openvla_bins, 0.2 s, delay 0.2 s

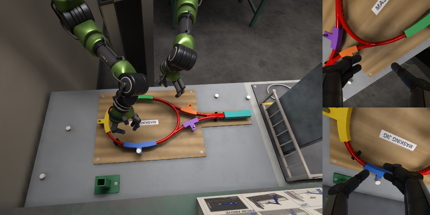R -135 86 749, 6 57 82, 86 -44 25, 29, tips 0 -23 145, 12 23 147, -12 22 146. L 50 -85 846, 11 56 82, -69 -55 47, 63, tips 0 41 145, 12 -39 147, -12 -39 147. Base. Camera 825, 2 -46 -89

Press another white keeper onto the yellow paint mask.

111 136 126 128 131 134 87 128 120 128 128 135 128 128 136 128 128 128 128 128 128 128 129 128 128 128 128 128 128 128 128 128 128 128 128
